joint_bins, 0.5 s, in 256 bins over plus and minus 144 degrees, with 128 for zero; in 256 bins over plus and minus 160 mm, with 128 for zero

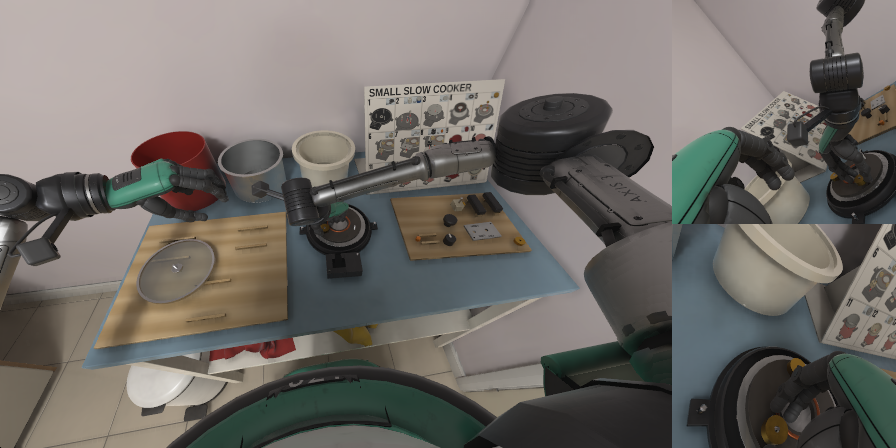R joints 90 22 -109 105 49 -91 124, 456 -42 53, 0 0 -100, 84 -55 0, 27, tips 15 26 124, 24 68 126, 6 68 126, -10 43 56, -22 41 51. L joints 8 42 5 115 105 -70 -54, 426 175 198, 20 -55 -81, -27 77 -58, 46, tips 15 -16 125, 24 -77 125, 6 -77 125, -10 -40 66, -21 -39 60. Torso joints 313. Base. Head -9 48. Camera 103 -12 512, 61 -10 -79, -16 -99 1

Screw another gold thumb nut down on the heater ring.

136 142 118 134 125 169 82 77 128 128 128 128 128 128 128 129 128 128 126 136 128 127 132 128 128 128 128 128 128 128 122 128 128 128 128 128 128 128 128 128 128 128 128 128 128 128 129 128 128 128 128 128
